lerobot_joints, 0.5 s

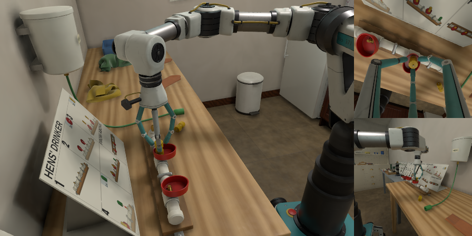R joints 100 16 -93 68 -86 90 -42, 625 23 111, 0 0 -100, 7 -100 0, 34, tips 0 -24 199, 20 11 199, -20 11 199. Torso joints 271. Base. Camera 573 650 587, -1 -85 -53, -100 5 -6
{"j1.pos": 100.4, "j2.pos": 15.7, "j3.pos": -93.3, "j4.pos": 68.0, "j5.pos": -85.6, "j6.pos": 89.8, "j7.pos": -41.9, "grip.pos": 20, "thumb_x.pos": 0.0, "thumb_y.pos": -24.0, "thumb_z.pos": 199.0, "index_x.pos": 20.3, "index_y.pos": 11.4, "index_z.pos": 199.2, "middle_x.pos": -20.2, "middle_y.pos": 11.4, "middle_z.pos": 199.4, "t1.pos": 270.9, "forward.pos": 0.0, "left.pos": 0.0, "turn_left.pos": 0.0}

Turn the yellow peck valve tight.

{"j1.pos": 99.5, "j2.pos": 15.8, "j3.pos": -91.6, "j4.pos": 68.2, "j5.pos": -87.1, "j6.pos": 90.7, "j7.pos": -116.8, "grip.pos": 19, "thumb_x.pos": 0.0, "thumb_y.pos": -24.0, "thumb_z.pos": 198.9, "index_x.pos": 19.5, "index_y.pos": 10.8, "index_z.pos": 199.0, "middle_x.pos": -20.4, "middle_y.pos": 11.0, "middle_z.pos": 199.4, "t1.pos": 270.9, "forward.pos": 0.0, "left.pos": -0.1, "turn_left.pos": 0.0}
